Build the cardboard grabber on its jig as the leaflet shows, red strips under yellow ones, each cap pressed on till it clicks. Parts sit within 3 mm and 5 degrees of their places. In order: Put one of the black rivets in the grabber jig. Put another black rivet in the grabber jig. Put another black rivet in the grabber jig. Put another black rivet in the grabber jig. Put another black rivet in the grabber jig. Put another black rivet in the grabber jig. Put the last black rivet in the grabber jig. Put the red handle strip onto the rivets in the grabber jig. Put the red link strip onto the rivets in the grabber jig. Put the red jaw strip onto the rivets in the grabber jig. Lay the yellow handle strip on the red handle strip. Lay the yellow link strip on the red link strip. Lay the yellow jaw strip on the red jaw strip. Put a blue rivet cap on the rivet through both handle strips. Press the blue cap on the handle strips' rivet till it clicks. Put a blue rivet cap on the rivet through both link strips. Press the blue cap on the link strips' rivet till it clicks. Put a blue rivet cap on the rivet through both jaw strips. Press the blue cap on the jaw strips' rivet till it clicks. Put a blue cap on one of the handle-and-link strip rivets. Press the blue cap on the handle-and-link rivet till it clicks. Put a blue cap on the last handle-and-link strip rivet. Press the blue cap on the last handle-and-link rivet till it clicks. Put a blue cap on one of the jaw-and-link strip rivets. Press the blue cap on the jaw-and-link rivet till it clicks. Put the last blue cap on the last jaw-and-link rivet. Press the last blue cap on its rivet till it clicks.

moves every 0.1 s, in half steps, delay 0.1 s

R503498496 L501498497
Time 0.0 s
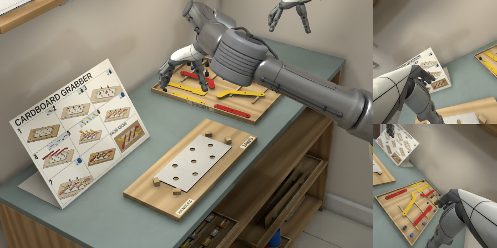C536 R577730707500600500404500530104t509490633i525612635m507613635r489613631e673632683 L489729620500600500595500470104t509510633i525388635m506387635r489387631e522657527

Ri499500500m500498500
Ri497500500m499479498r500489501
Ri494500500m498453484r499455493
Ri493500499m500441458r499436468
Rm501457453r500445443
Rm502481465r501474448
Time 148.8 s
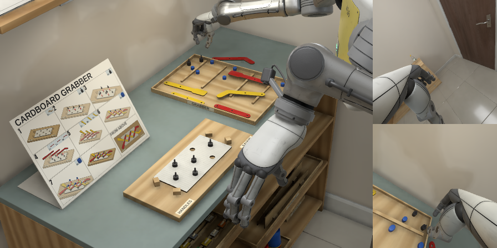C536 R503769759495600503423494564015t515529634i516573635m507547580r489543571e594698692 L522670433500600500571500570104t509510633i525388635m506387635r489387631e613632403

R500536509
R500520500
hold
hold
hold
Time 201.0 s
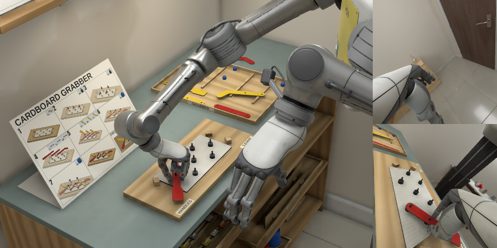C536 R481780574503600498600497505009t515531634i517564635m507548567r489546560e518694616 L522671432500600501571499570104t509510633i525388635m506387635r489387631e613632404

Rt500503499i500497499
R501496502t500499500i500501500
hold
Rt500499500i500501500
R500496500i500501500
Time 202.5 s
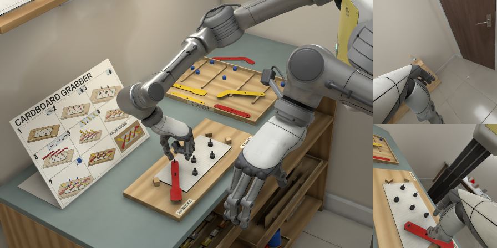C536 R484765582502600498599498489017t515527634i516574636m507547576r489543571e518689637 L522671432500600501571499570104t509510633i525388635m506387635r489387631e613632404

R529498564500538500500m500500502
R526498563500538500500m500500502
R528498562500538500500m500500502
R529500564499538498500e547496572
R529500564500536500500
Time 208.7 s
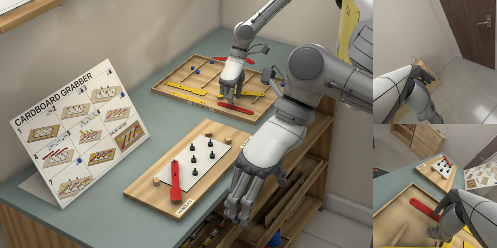C536 R529783682505600508446509417016t515528634i517573635m507547580r489543571e601671705 L522670433500600500571499570104t509510633i525388635m506387635r489387631e613632403

R491482491492500507500
R481490483485500510500
R480500481486500508500
R482502485
R490502490
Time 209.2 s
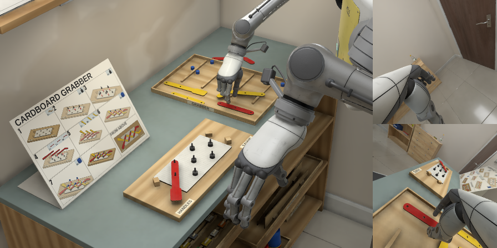C536 R526780679500600501445501416016t515527634i516574635m507547580r489543571e602671704 L522670433500600501571499570104t509510633i525388635m506387635r489387631e613632403

R497498495498500501500
hold
hold
hold
hold
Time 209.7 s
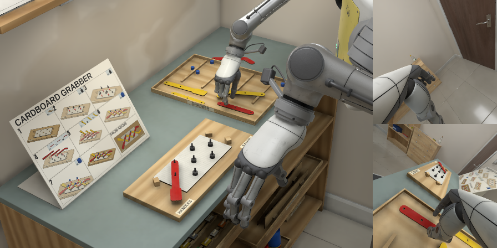C536 R524780678500600500445499416016t515527634i516574635m507547580r489543571e601673704 L522670433500600500571499570104t509510633i525388635m506387635r489387631e613632403

hold
R510510497502498499500
R517520493502496499500
R517522493500496500500
R508518498
R504512500
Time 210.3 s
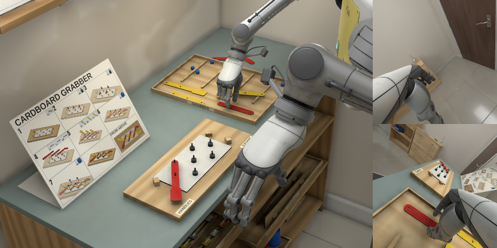C536 R526784677500600500447500415016t515527634i516574635m507547580r489543571e602675703 L522670433500600500571499570104t509510633i525388635m506387635r489387631e613632403

R502508499
hold
Rt500501500
Rt501506499i501496499m500500499r500500499
Rt501510498i501492498m500500497r500500497
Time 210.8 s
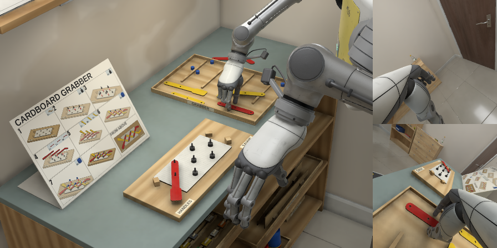C536 R527785677500600500447500415017t515527634i516573635m507547580r489543571e602676703 L522670433500600501571499570104t509510633i525388635m506387635r489387631e613632403

Rt501512497i502490498m500500496
Rt500509498i501493499r500500497
Rt499504499m500500497r500500497
Rt499499501i499500501m500500497r500500497
Rt499500500i499499500m500500497r500501497
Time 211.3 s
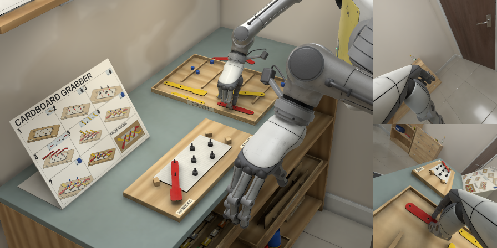C536 R527786677500600500447500415002t517538632i518565634m507547575r489543567e601676703 L522670433500600500571499570104t509510633i525388635m506387635r489387631e613632403

Rt500502500i500498500m500500497
Rt499502500m500501498
Rt499502500i500498500r500501499
Rt499504499i500496499m500501499
Rt500505499i501495499m500500499r500501498
Rt500506498i501493498m500500498r500501498
Rt500505499m500501498r500501498
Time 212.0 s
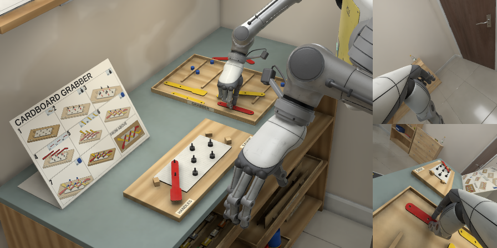C536 R527785677500600500447500415000t517540632i518563634m507548571r489545563e602676703 L522670433500600501571499570104t509510633i525388635m506387635r489387631e613632403

R503502501t500505499m500501498r500501498
Rt500505499
Rt500505499m500500499
Rt500505499
R503500501t500504499
R503482501e495480507
R502460499500502500500t500504498
R497434495500512500500t500504498
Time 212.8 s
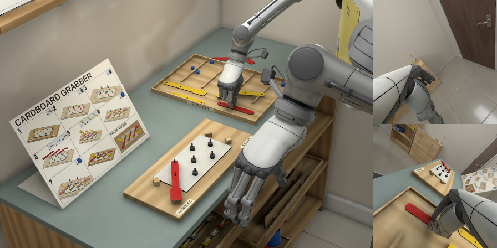C536 R527784677500600500447500415000t517541633i518562634m507549568r489546561e601675703 L522670433500600500571499570104t509510633i525388635m506387635r489387631e613632403

R496422484500522500500t500505498
R486424462501530497500t500505499
R473436435499532498500t500505499
R462458411497532499500t500505499e513528495
R460482399496532500500t500505498e532594480
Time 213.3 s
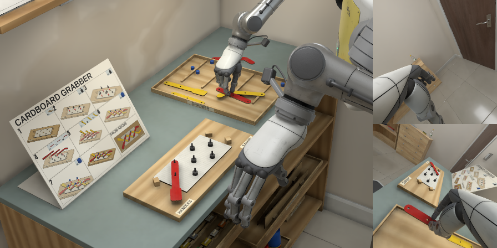C536 R523767670502600501432502427000t517541633i518562634m507549568r489546561e602659707 L522670433500600500571500570104t509510633i525388635m506387635r489387631e613632403

R459496397497536499500t500505498
R458498400498536501500t500505498
R457500402498536501500t500505498
R456500401498536501500t500505499
R456500401498534501500t500505499
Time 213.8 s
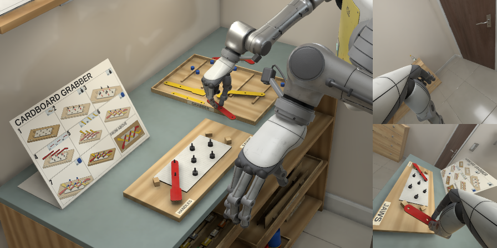C536 R512765644502600497414501449000t517541633i518562634m507549568r489546561e607689698 L522670433500600500571500570104t509510633i525388635m506387635r489387631e613632403

R456500401498534501500t500505499
R458500400498534501500t500505498
R460500399497534499500t500505498
R461502405499532498500t500505498
R463506413500528500500t500505498
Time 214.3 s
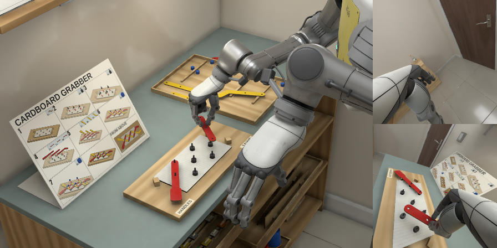C536 R501765618502600494403500478000t517541633i518562634m507549568r489546561e599718674 L522670432500600500571499570104t509510633i525388635m506387635r489387631e613632403

R469512428498524501500t500505498
R478520444498520501500t500505498
R487528464500512500500t500505498
R495528482t500505499
R500518496t500505499
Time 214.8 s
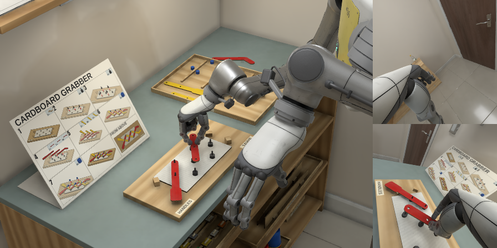C536 R493769600501600493400501497000t517541633i518562634m507549568r489546561e591731653 L522671432500600501571499570104t509510633i525388635m506387635r489387631e613632403

Rt500505499
R501500502t500505498
R501500502t500505498
Rt500505498
Rt500505498
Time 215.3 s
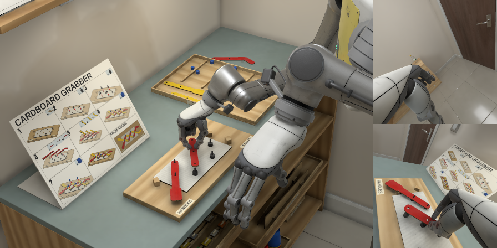C536 R493771600501600493400501497000t517541633i518562634m507549568r489546561e591732651 L522671432500600501571499570104t509510633i525388635m506387635r489387631e613632403

Rt500505498
Rt500505498
Rt500505499
Rt500505499
Rt500505499
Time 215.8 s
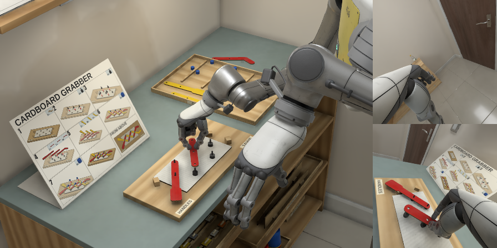C536 R493771600501600493400501497000t517541633i518562634m507549568r489546561e591732651 L522671432500600501571499570104t509510633i525388635m506387635r489387631e613632403

Rt500505498
Rt500505498
Rt500505498
R502500503t500505498
Rt500505498
Rt500505498
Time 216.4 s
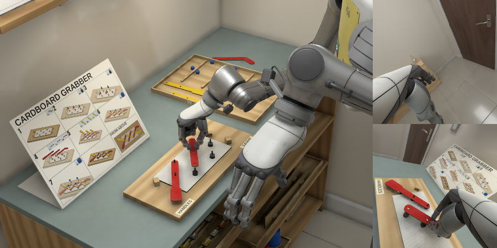C536 R493771600501600493400501497000t517541633i518562634m507549568r489546561e591732651 L522671432500600501571499570104t509510633i525388635m506387635r489387631e613632403

Rt500505499
Rt500505499
R504502503t500505499
R502510503503500501500t500505498
R502514503t500505498
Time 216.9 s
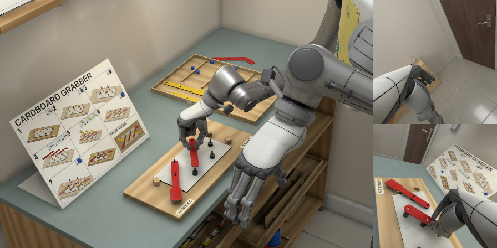C536 R493772600501600493400501497000t517541633i518562634m507549568r489546561e591732652 L522671432500600501571499570104t509510633i525388635m506387635r489387631e613632403

R501510502t500505498
R502510503t500505498
R502512503t500505498
R501516502t500505498
R501516502t500505499
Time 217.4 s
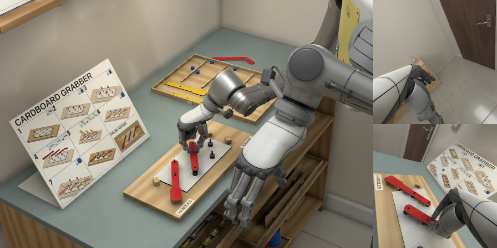C536 R493776600501600495400501497000t517541633i518562634m507549568r489546561e592732651 L522671432500600501571499570104t509510633i525388635m506387635r489387631e613632403

R501512502t500505499
R503506501t500505499
Rt500505498
Rt500505498
Rt500505498
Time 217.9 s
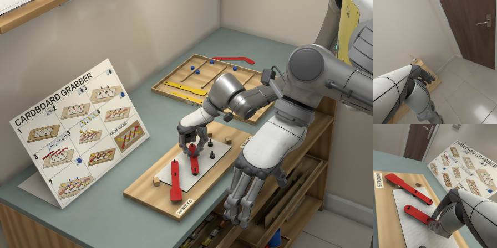C536 R493778600501600495400501497000t517541633i518562634m507549568r489546561e593733650 L522671432500600501571499570104t509510633i525388635m506387635r489387631e613632403

Rt500505498
Rt499502499i500498499m500500501r500500501
R502496503t498492501i499507501m500500502r500498505
Rt497483502i499516502m500500506r500498508
R501498502t497481502i499519502m499499510r500499507
Rr500499506
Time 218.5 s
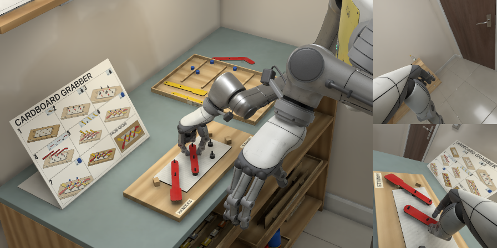C536 R493778600501600495400501497014t515530634i517572635m507548572r489544567e593733650 L522671432500600501571499570104t509510633i525388635m506387635r489387631e613632403

R501498502
R501492502m500500502
R501486502m500500502
R501474502
R501460502
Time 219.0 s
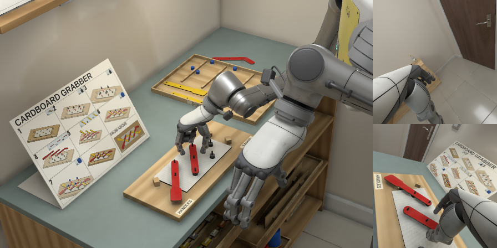C536 R492776600501600495400501497027t514521635i516582636m506547580r489544571e592733650 L522671432500600501571499570104t509510633i525388635m506387635r489387631e613632403

R505450518502502499500e491488521
R513450543502508499500e504484532
R522462572500516500500e528484537
R528478596500526500500e547488536
R531492609500530500500
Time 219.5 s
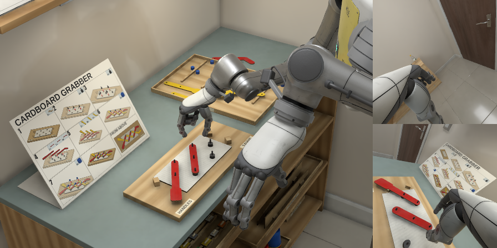C536 R494766608501600495400501503027t514521635i516582636m506547580r489544571e594730656 L522671432500600501571499570104t509510633i525388635m506387635r489387631e613632403

R530498612502530499500
R529500610502530499500
R529500610502532499500
R530500612503532501500
R530500612503532501500e544482521
